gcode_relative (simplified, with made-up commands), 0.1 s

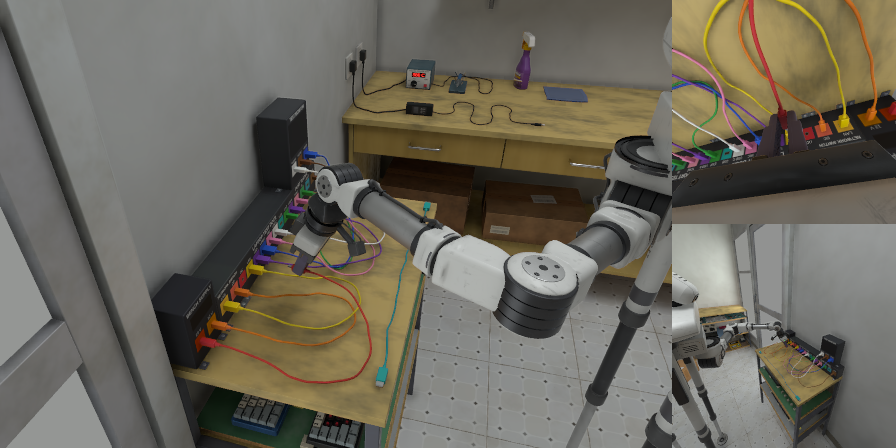R 827 122 96, 39 -4 -92, 10 99 0, 11. Base. Camera 525 847 721, 25 -79 -56, -96 -29 -2

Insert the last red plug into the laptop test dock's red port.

G91 G1 X17.9 Y5.0 Z-9.0 A0.0 B-0.2 C1.7 S0.0
